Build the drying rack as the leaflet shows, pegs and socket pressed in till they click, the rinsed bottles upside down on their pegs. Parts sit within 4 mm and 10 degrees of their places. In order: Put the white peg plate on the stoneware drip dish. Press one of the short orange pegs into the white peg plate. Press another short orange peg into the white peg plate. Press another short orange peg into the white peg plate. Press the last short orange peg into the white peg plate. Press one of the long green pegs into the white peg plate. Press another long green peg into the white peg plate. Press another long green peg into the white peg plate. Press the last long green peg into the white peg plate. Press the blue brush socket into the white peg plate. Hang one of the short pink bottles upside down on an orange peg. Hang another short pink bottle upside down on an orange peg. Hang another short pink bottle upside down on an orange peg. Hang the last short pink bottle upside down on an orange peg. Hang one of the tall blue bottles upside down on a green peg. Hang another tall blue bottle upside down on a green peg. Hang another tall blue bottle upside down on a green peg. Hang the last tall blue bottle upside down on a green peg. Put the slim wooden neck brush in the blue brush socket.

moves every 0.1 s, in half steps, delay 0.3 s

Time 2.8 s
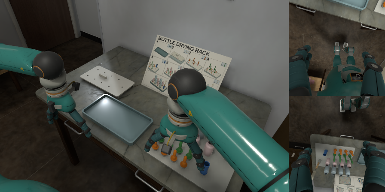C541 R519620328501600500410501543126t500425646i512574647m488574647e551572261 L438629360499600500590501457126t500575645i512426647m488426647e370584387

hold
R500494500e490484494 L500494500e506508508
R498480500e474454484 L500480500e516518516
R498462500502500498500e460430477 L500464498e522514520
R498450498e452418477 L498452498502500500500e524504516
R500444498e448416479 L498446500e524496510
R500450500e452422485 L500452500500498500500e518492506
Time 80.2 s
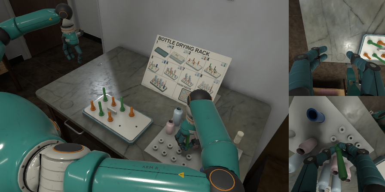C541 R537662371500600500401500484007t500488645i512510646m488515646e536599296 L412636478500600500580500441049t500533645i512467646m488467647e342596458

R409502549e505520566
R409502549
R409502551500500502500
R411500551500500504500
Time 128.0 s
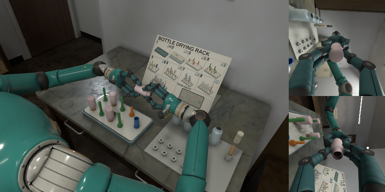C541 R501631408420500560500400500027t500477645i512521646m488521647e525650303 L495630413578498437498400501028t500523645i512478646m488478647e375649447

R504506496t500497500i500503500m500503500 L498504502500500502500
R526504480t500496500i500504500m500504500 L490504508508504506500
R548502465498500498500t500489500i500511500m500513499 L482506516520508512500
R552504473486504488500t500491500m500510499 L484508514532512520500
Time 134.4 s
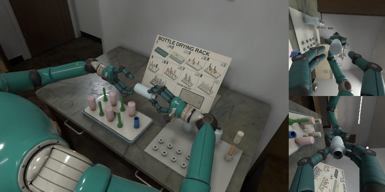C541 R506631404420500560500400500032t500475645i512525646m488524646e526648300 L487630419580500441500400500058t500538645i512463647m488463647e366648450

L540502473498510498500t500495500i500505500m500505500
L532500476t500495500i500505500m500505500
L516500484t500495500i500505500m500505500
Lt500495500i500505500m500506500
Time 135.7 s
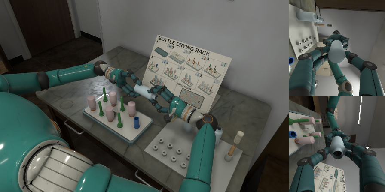C541 R506631404420500560500400500032t500475645i512525647m488524646e526648300 L495631414577499436499400501034t500527646i512475647m488477647e376649447

R500504500t500498500i500502500m500502500 L500504500
R504504496t500497500i500503500m500503500 L496504504502500502500
R526502480t500496500i500504500m500504500 L476500520512502510500
R548502465498500498500t500491500i500508500m500508500e500498488 L456496535524506520500
R554506471486504490500e510480488 L448494539534510528500
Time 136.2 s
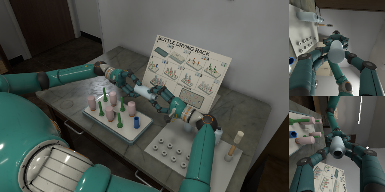C541 R506632404420500560500400500035t500474645i512527647m488526646e526648300 L495631414577499436499400501032t500525645i512476647m488477647e376649447

R550510485472508480500 L449494541540510533500
R546512497464512472500i500502500m500503500 L449492541542510535500
R542516505460512469500 L450494539542510537500
R542516507456512467500 L451494541542510537500e500400516
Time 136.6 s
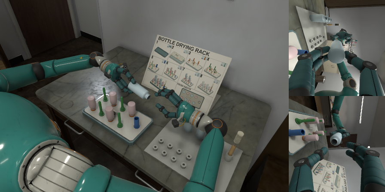C541 R514633399421505561497400505049t500466645i512533647m488532646e527647298 L487631420573519434512402484032t500525645i512476647m488477647e370637455

R542516509456514467500 L451494541542510537500
R540518509456514467500 L450494539544510535500
R540518509456514467500 L452496537544510537500
R540516509458514467500 L452496537542510537500
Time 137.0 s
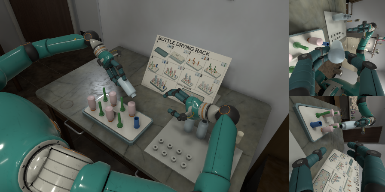C541 R525637400432541560476409535053t500464645i512535647m488535646e533631298 L475631429558558442535419453032t500525645i512476647m488477647e367615460

R538520510458514467500 L452496535542510535500
R538520510456514467500 L452496535542510535500
R538520512456512467500e503460568 L454498535542510535500
R538522512456512467500e499464572 L458508531538510534500
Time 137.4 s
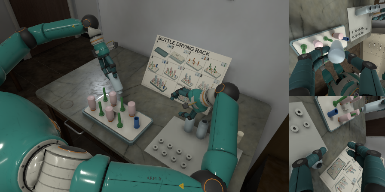C541 R535642401453575548461434564054t500464645i512535647m488535646e536618305 L463631438533587463549451428032t500525645i512476647m488477647e370599460

R538524512456514467500 L464514524532508528500
R534528510460512469500 L480510514518504516500
R528528510466510472500
R516518506480506484500
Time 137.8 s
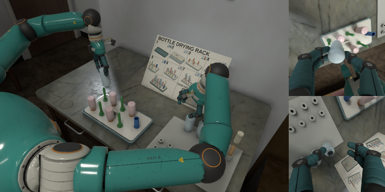C541 R546648403483597519456475587054t500464645i512535647m488535646e536610324 L451632447504600495550493414032t500525645i512476647m488477647e375589459

hold
hold
hold
R500528500t500504500i500496500m500496500 L500516500502500498500
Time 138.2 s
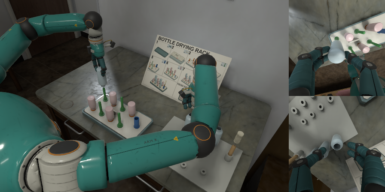C541 R551652405499600500460500592054t500464645i512535647m488535646e534609333 L449633448500600500549500413032t500525645i512476647m488477647e376589458

R500554500t500505500i500495500m500495500 L500534500
R498554500500500500500i500495500 L500546500
R500536500t500504500i500495500m500495500 L500550500
R500518500t500504500i500495500m500495500 L500552500e498516502
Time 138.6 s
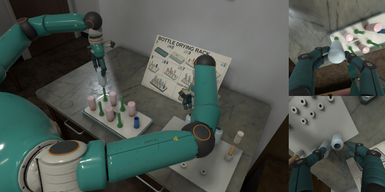C541 R551656405500600500460500592051t500465645i512533647m488533646e534611332 L449636448501600501549500413032t500525645i512476647m488477647e375591459

Rt500504500i500495500 L500554500
R500500500t500504500i500495500m500496500 L500546500
Rt500504500i500495500m500496500 L500540500
Rt500501500i500499500m500496500 L500530500
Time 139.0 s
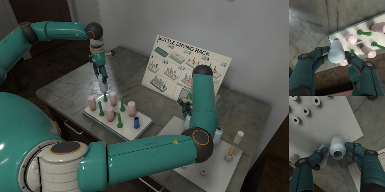C541 R551663405500600500460500592040t500471645i512527647m488528646e534613332 L450647448501600501549500413032t500525645i512476647m488477647e375595459

Rt500499500m500496500 L500526500
Rt500502500i500497499m500499500 L500514500
Rt500509498i500492498m500496499
Rt500515496i500489497m500492498
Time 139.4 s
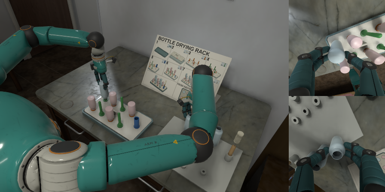C541 R551663405500600500460500592035t500472645i512525647m488524647e534613332 L450655448501600500549500413032t500525645i512476647m488477647e375599460

Rt500512497i500491498m500493498
Ri500490498m500492498
Rt500511497
Ri500489497
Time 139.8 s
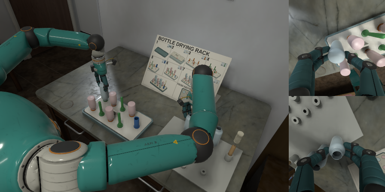C541 R551663405500600500460500592033t500474645i512524647m488523647e534613332 L450656448501600500549500413032t500525645i512476647m488477647e375599460

Rt500512497m500492498
L500500502
Rt500512496i500489497m500491497
Rt500513496
Ri500488497
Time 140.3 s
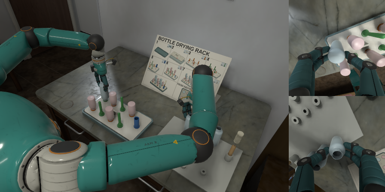C541 R551663405500600500460500592032t500474645i512524647m488523646e534613332 L450656448501600500549500413032t500525645i512476647m488477647e375599460

R494482500504498502500 Lt500492498i500507498m500506498
R484452500510498506500 L500498500t500500499i500501500m500501500
R476442498518494514500 Lt500501500i500498500m500498500
R468454498530490524500 Lt500502500i500497500m500497500
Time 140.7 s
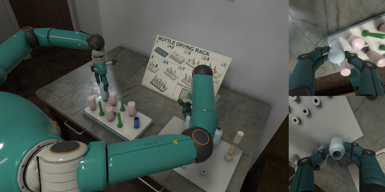C541 R551663405500600500460500592032t500474645i512524647m488523646e534613332 L450656448501600500549500413032t500525645i512476647m488477647e375599460

R462468496538488530500t500515495i500487496m500489497 L502482498t500503500i500496500m500496500
R460472497540488531500 L504450496t500508500i500492500m500491500
R458472497538488532500 L510440492494498492500t500510500i500490500m500488500
R456474499540488529500e501518440 L522452486478494480500t500508500
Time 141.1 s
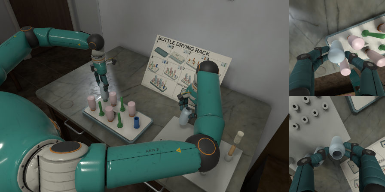C541 R544652405486597517456478587032t500474645i512524647m488523646e536612325 L450656448501600500549500413037t500528645i512473647m488475647e375599460

R456476499540488529500e499520444 L530470478466492472500
R456476499538488530500 L536480474462490466500m500498500
R456476499540488531500 L538484472462490464500t500501500
R456478499540488531500 L538486472462490466500
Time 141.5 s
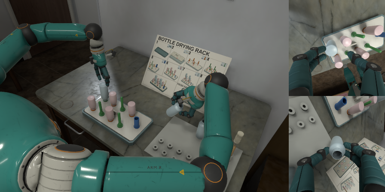C541 R534646404462582542458444571032t500475645i512524647m488523646e537615311 L453645445511599490551486415056t500537645i512464647m488464647e373596460

R454478499538488530500 L538486472460490467500
R454478499538488530500 L540486471460490465500e474542500
R454480499538486530500 L540486469462490464500e476546498
R454482501540486531500 L538486468462488464500
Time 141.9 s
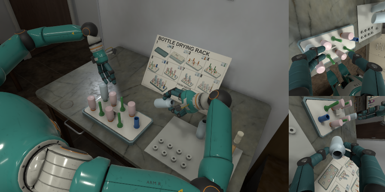C541 R522639404438552559470415544032t500475645i512524647m488523646e535626300 L464640437540583461548445432058t500538645i512463647m488463647e366606461

R454482501540488531500e472572504 L540488467460490467500
R454480501538488530500 L540488469460490465500
R464484500530492524500 L540488467462490464500
R482494500514496512500 L540488467462490464500
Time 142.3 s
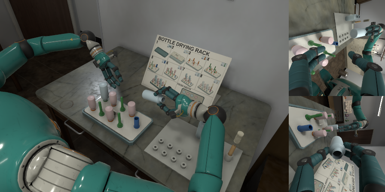C541 R511634404423517562490401514032t500475645i512524647m488523646e529641299 L473636430562555444534417456058t500538645i512463647m488463647e362618460

L542488465462488464500
L542490465460488467500
L530492476470492474500
L514496490486496486500
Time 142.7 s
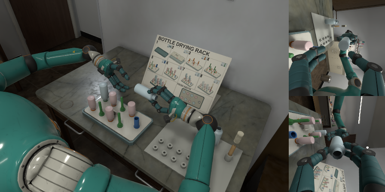C541 R506631404420500560500400500032t500475645i512524647m488523646e526649300 L483632423577518439511402486058t500538645i512463647m488463647e363636455

hold
hold
hold
hold
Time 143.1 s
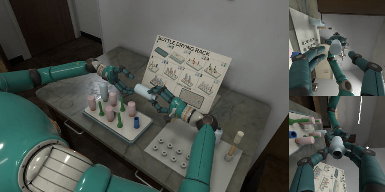C541 R506631404420500560500400500032t500475645i512524647m488523646e526649300 L487630420580499440499400500058t500538645i512463647m488463647e366647450

hold
hold
L500502498
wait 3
L518502490500508500500t500495500i500505500m500505500
L534502478498514500500
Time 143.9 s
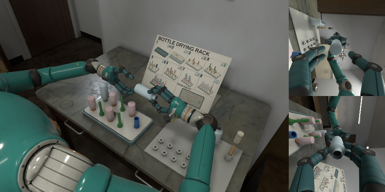C541 R506631404420500560500400500032t500475645i512524647m488523646e526649300 L487630419580500440500400500058t500538645i512463647m488463647e366647450

L538500472t500495500i500505500m500505500
L532502474500502500500t500495500i500505500m500505500
L518500484t500495500i500505500m500505500
Lt500495500i500505500m500505500
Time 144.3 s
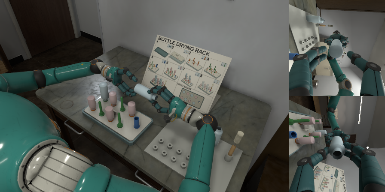C541 R506631404420500560500400500032t500475645i512524647m488523646e526649300 L492631415576499435500400501050t500534645i512467647m488467647e374648448

Lt500495500i500505500m500506500
Lt500495500i500505500m500505500
Lt500495500i500505500m500505500
Lt500501500i500501500m500506500
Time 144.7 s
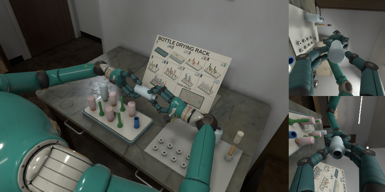C541 R506631404420500560500400500032t500475645i512524647m488523646e526649300 L495631413576499435499400501040t500529645i512472647m488472647e376648448

Lt500497499i500503499m500503499
Lt500491497i500507498m500506498
Rt500511497i500490497m500492498 Lt500485496i500510497m500509497
Rt500504499i500497499m500497499 L500500500t500486496i500510497
R500502500t500499500i500501500m500501500 L500502500i500511497m500510497
R500504500t500498500i500502500m500502500 L500504500t500487496
